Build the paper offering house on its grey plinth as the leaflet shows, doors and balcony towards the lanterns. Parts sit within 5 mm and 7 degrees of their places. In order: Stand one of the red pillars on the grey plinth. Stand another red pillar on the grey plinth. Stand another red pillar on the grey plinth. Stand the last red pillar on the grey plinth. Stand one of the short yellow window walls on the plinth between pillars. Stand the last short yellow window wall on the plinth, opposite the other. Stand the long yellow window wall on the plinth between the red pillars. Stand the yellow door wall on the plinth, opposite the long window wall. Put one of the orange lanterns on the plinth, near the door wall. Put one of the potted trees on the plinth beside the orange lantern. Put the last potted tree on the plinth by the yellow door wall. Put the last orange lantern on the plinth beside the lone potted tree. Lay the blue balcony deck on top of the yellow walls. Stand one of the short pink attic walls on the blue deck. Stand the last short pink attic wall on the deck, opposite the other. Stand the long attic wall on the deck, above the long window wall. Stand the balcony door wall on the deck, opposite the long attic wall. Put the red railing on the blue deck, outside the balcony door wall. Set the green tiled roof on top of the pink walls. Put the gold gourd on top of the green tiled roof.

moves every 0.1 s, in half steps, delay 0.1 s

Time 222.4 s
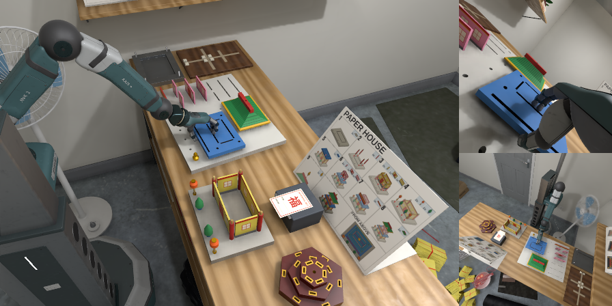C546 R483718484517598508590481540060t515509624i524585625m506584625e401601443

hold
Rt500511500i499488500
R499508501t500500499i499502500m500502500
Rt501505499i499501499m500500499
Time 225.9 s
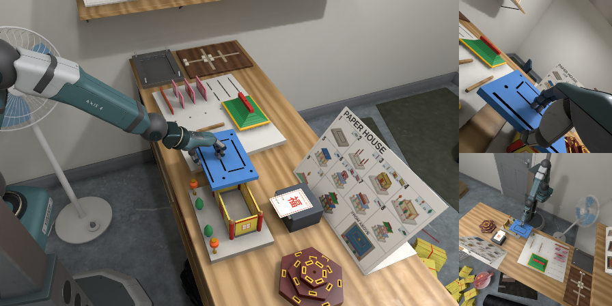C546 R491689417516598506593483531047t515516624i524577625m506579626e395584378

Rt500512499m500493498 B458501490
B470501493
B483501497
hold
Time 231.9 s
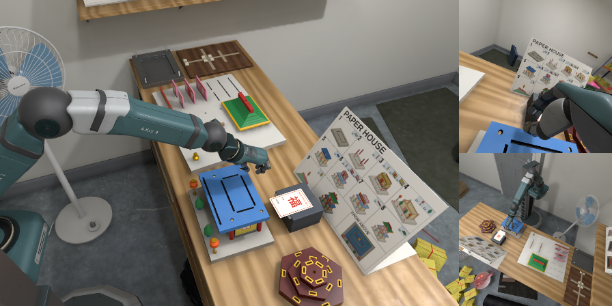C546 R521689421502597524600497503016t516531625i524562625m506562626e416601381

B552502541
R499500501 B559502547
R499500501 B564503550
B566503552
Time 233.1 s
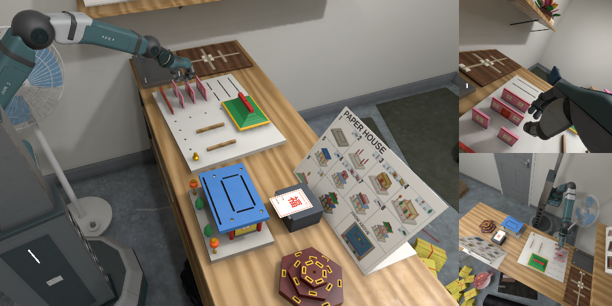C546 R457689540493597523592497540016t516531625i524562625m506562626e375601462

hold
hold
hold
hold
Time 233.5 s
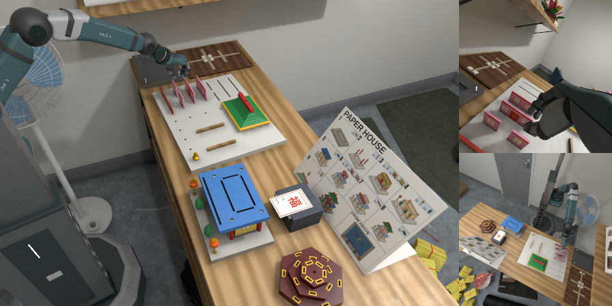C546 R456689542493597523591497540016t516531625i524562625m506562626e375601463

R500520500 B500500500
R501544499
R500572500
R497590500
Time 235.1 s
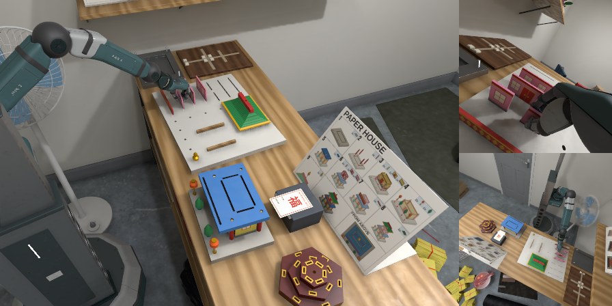C546 R455717542493597523591497540003t515538625i524556626m507556626e382614469

Rt500502500i500499500m500498499
Rt500502499i499499499m500498499
hold
hold
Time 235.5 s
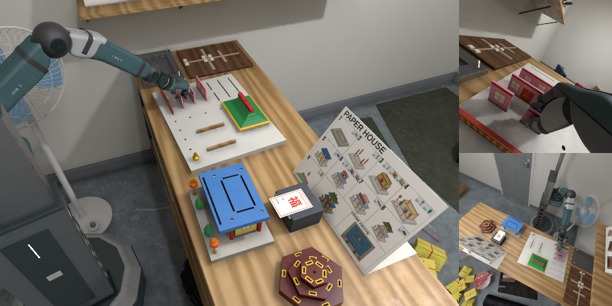C546 R455717542493597523591497540003t515538625i524556626m507556626e382614469

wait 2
R501498501
R504494501
R503480500
R500466500
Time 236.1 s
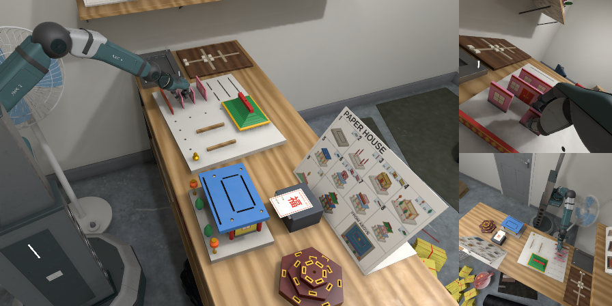C546 R456716542493597523591497540003t515538625i524556625m507556626e381613468

R497456497494494497500
R496452493489484494500
R496456490484478490500
R494468489482476490500
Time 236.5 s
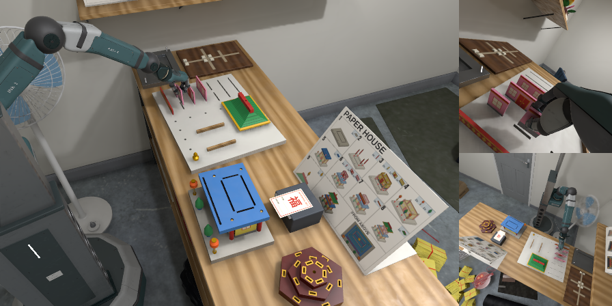C546 R455706540495599516587497549003t515538625i524556625m507555626e379608466

R494490492484480493500
R497506494490486496500
R497510497
R499504499499498499500
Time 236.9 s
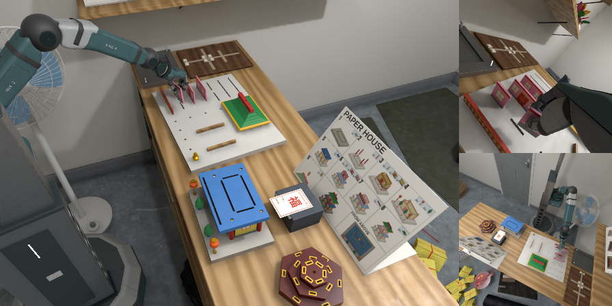C546 R454706539498600507581498559003t515538625i524556625m507555626e378607466

hold
hold
R504508493
R509518486497500500500
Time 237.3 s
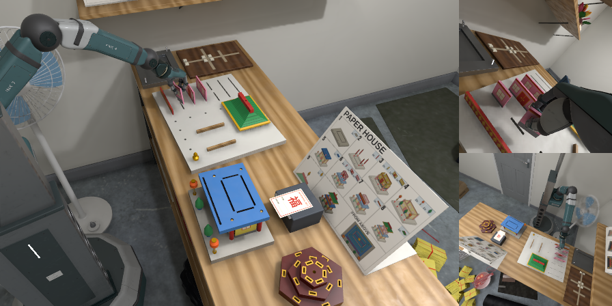C546 R455706538498600507581497559003t515538625i524556625m507555626e378607466

R510524482496500501500
R510526482496500501500
R507526487
R503520494
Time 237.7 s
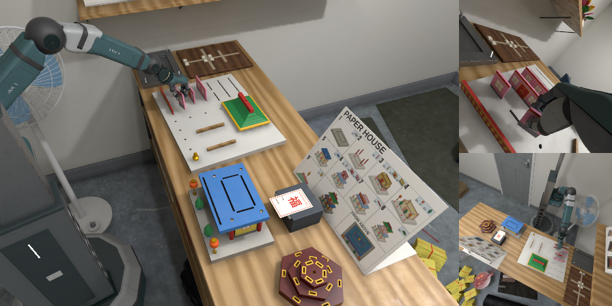C546 R456712534497600504581500559003t515538625i524556625m507555626e381610466

R501510499496496499500
R500504500493490496500
R501502501490482493500
R500502503489478489500
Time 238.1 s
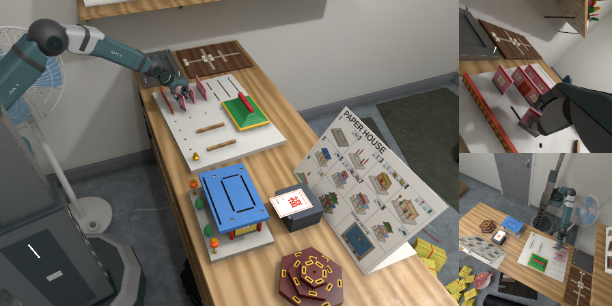C546 R457713534500600500576500565003t515538625i524556625m507555626e381611466

R500502503487476487500
R500500503487476487500
R500502503487476487500
R500502503489476486500
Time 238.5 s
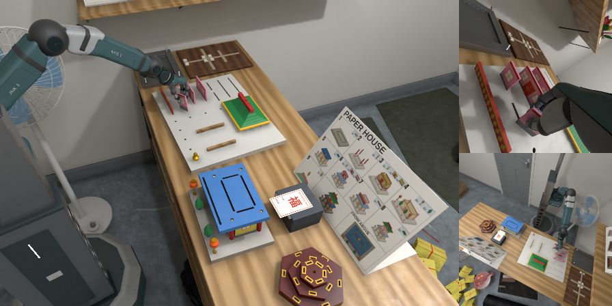C546 R457714535510599491564500577003t515538625i524556625m507555626e381611467

R499502501489478486500
R499500501490478487500
R499502501490478484500
R500502503492476483500
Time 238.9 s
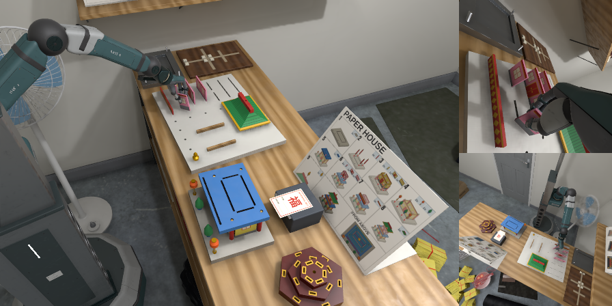C546 R458714535523596487549500587002t515538625i524556625m507555626e380611467

R499504501492478483500
R499504501492478483500
R499504501493478482500
R499504501493478482500
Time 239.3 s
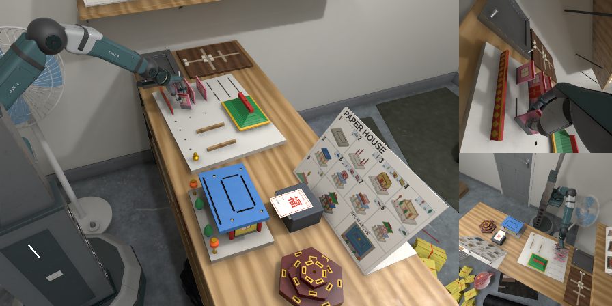C546 R458714535538592486534500594002t515538625i524556625m507555626e380610468

R499504501493480479500
R499504501493480479500
R499504501496482479500
R499504501496482479500
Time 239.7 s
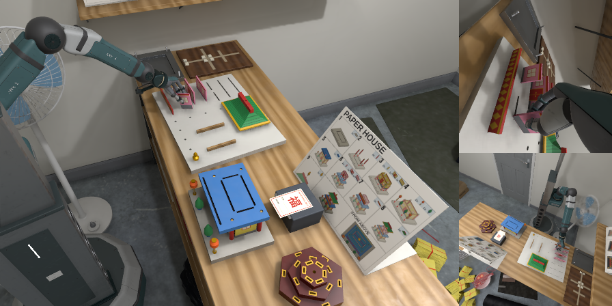C546 R458715535553584488520501598002t515538625i524556625m507555626e379610468

R497504500496486482500
R500504500497490486500
R500504500
R500500500500498497500
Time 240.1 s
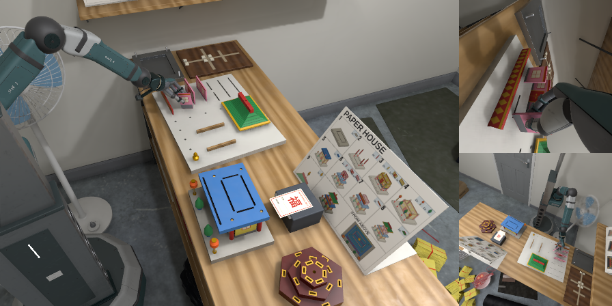C546 R459715536562578491513501599002t515538625i524556625m507555626e379610468

R500492500
R500482500
R500476500
R500476500
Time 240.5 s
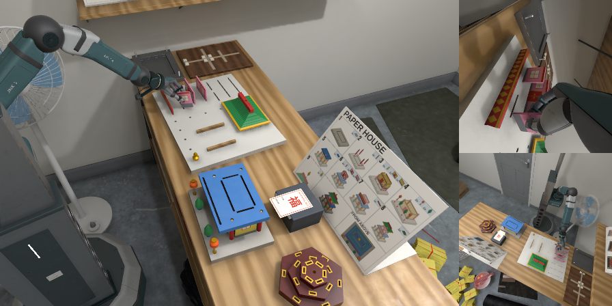C546 R459712536563577492512501599002t515538625i524556625m507555626e378608468

R500486500
hold
hold
R489490508500498500500
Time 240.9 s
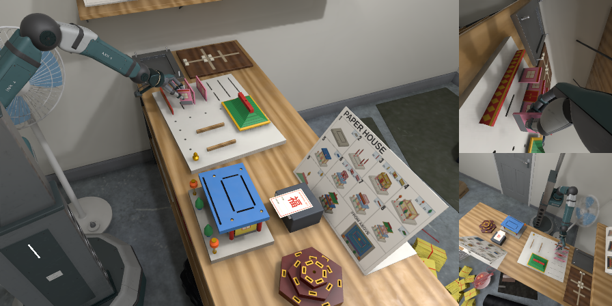C546 R459710536563577492512501599002t515538625i524556625m507555626e377607467

R476478521500496500500
R460464534500492503500
R446454545500490503500
R438446551501488501500
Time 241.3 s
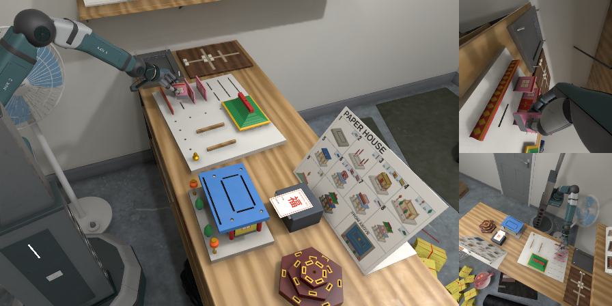C546 R451703543562578495507501600002t515538625i524556625m507555626e372603468

R435444554501488501500
R436444555500488503500
R435446556500488503500
R435446554500488503500
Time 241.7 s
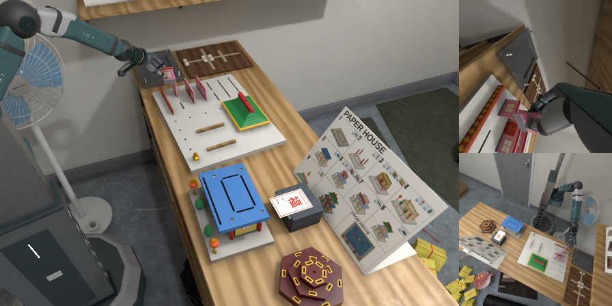C546 R437691554562579501498500600002t515538625i524556625m507555626e364597468

R439450549500490503500
R452460539500492503500
R467472530501494501500
R483484517
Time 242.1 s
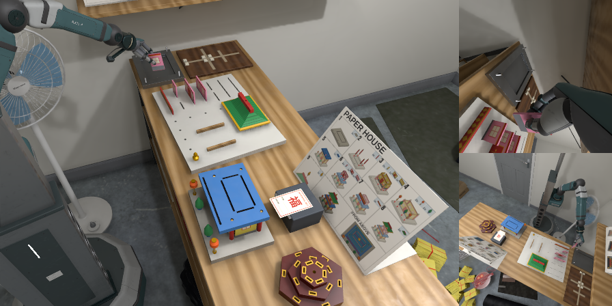C546 R427683563560580505492500600002t515538625i524556625m507555626e358595468

R492496506
hold
hold
hold
hold
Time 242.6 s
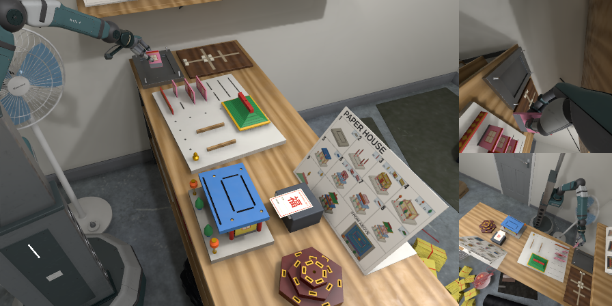C546 R426682564560580506491500600002t515538625i524556625m507555626e358594468

hold
R499502501
hold
R500500500
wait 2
B499500500
B496500500
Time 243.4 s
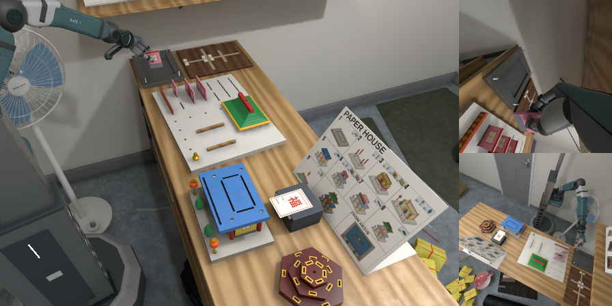C546 R426682564560580506491500600002t515538625i524556625m507555626e358595468

B492500500
B488500499
B484500499
B480500499
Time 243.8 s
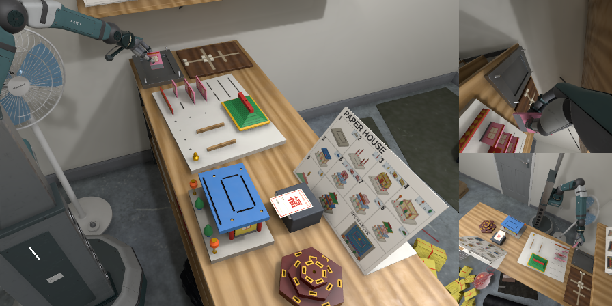C546 R429682560560580506491500600002t515538625i524556625m507555626e361595464

B476500500
B472500499
B468500499
B465500499
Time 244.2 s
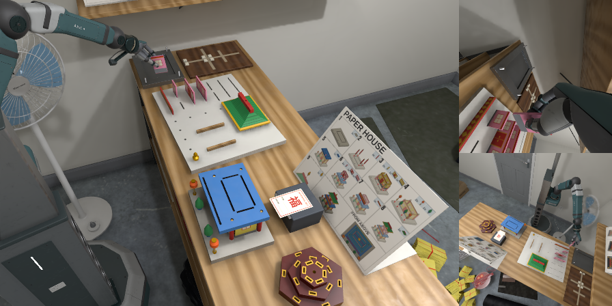C546 R435682551560580505492500600002t515538625i524556625m507555626e367595454

B461500499
B457500498
B454500498
B451500498
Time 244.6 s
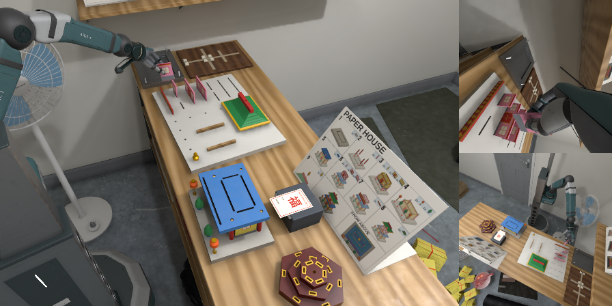C546 R444682535560580505492500600002t515538625i524556625m507555626e376595438

B447500498
B444500497
B442500497
B439500497
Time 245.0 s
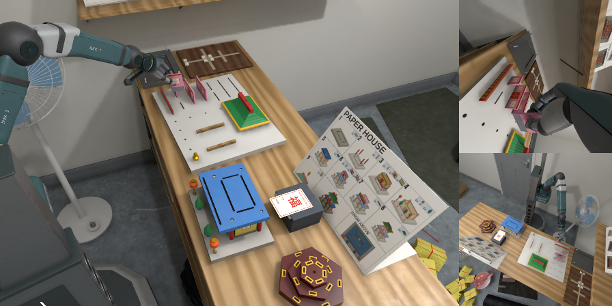C546 R457682515560580505493500600002t515538625i524556625m507555626e389595418

B436500498
B434500497
B433500497
B431500497
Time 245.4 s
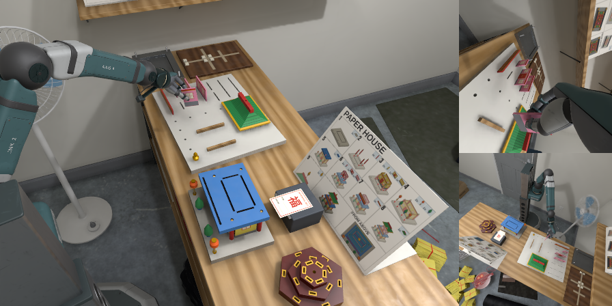C546 R472682490560580504493500600002t515538625i524556625m507555626e403595393

B429500497
B427500497
B425500497
B425500497
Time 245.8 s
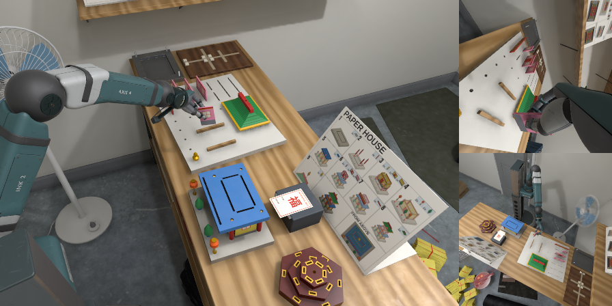C546 R488682463560580504494500600002t515538625i524556625m507555626e419595366

B424501496
B424501496
B423500498
B423500499
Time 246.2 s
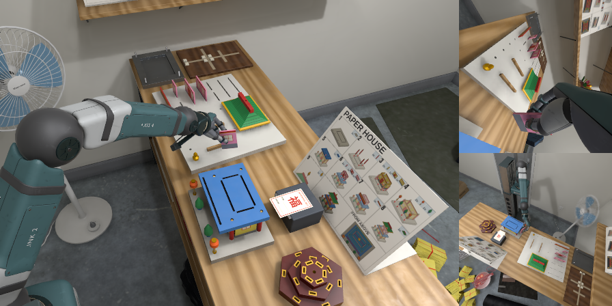C546 R506682433560580503495500600002t515538625i524556625m507555626e436595337

B423500497
B423500497
B424500497
B425500497
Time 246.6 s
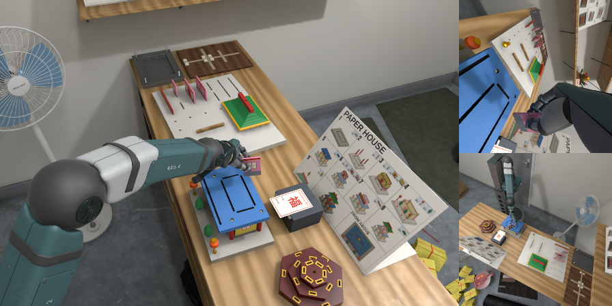C546 R523682404560580503496500600002t515538625i524556625m507555626e452595308

B426500497
B426500497
B428501496
B430501496
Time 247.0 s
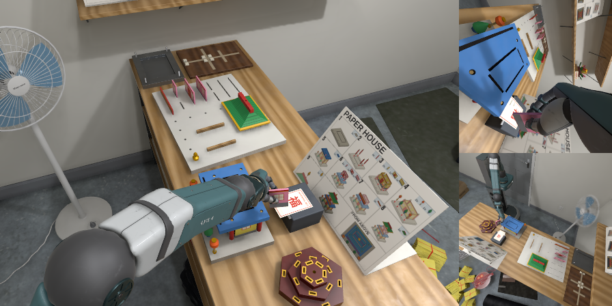C546 R539682375560580502497500600002t515538625i524556625m507555626e468595280

B432500499
B433500500
B436500498
B438500497
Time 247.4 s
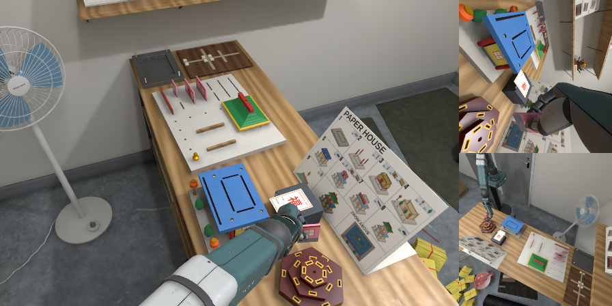C546 R554682348560580502498500600002t515538625i524556625m507555626e482595254

B441500497
B443500497
B446500498
B450500498
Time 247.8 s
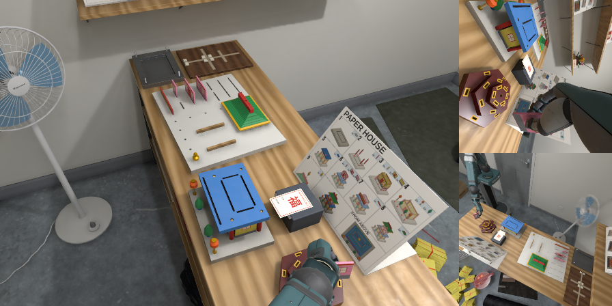C546 R567682325560580501498500600002t515538625i524556625m507555626e493595232

B453500498
B456500498
B459500498
B463500498
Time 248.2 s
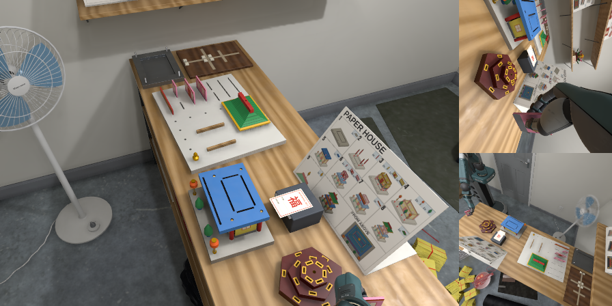C546 R577682307560580501499500600002t515538625i524556625m507555626e502594215

B467500499
B471500499
B475500499
B479500499
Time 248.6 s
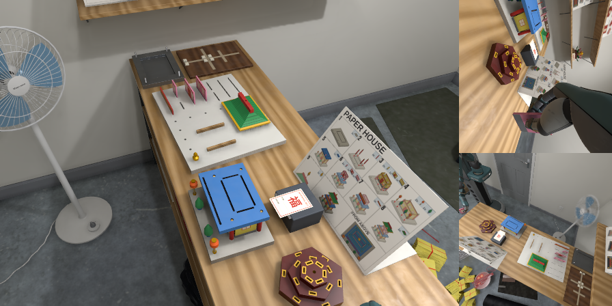C546 R584682294560580501499500600002t515538625i524556625m507555626e508595203

B483500499
B486500500
B490500500
hold
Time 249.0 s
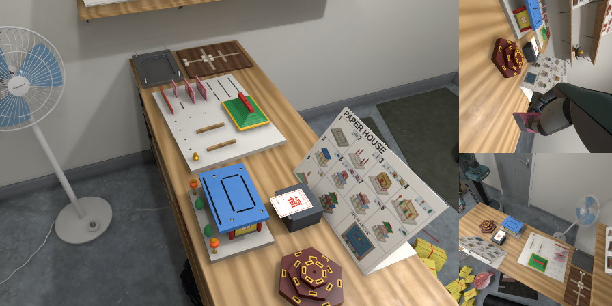C546 R587682288560580501499500600002t515538625i524556625m507555626e511595198

B502500497
B514500487
B529500471
R500502503 B543499457
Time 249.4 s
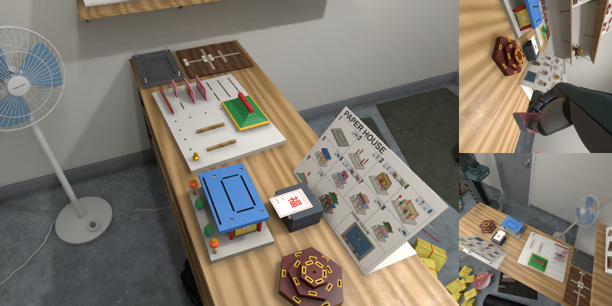C546 R590682287560580499502499600002t515538625i524556625m507555626e511594202

B552498447
R503500500 B555497444
B553498447
R501500499 B545498456
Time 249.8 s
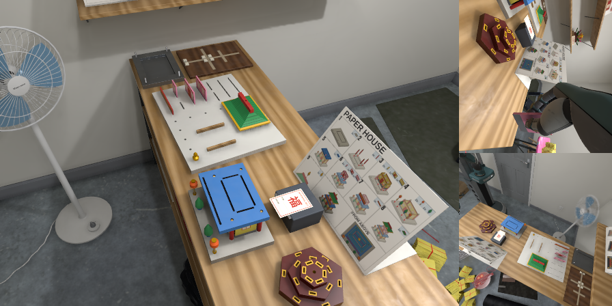C546 R603682290560580490518500598002t515538625i524556625m507555626e512595217

B532499468
B517500483
R499498499
hold
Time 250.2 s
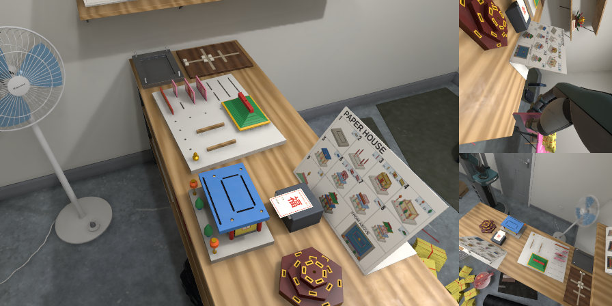C546 R610682290558580485525500597002t515538625i524556625m507555626e513595224

hold
hold
R486500514500498500500
R470500527501494501500
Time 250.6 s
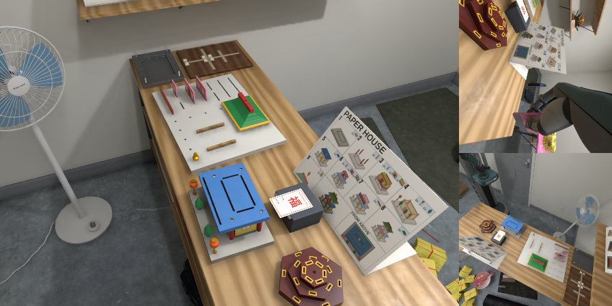C546 R609682291558580485525500597002t515538625i524556625m507555626e513594224

R450500547501490501500
R435500562501488501500
R426502571500486503500
R423502573500484503500
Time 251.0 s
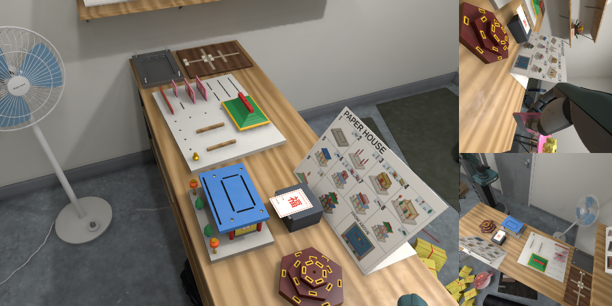C546 R598683302558581491517499598002t515538625i524556625m507555626e508593227

R423500573501484504500
R422500575503486503500
R421502576503484503500
R421502576500484503500
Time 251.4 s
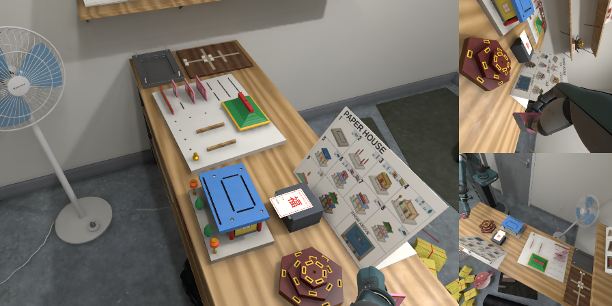C546 R582683317558582498506498600002t515538625i524556625m507555626e503594232

R419502575500484503500
R419502575501486504500
R421502576501486504500
R421502576500486503500
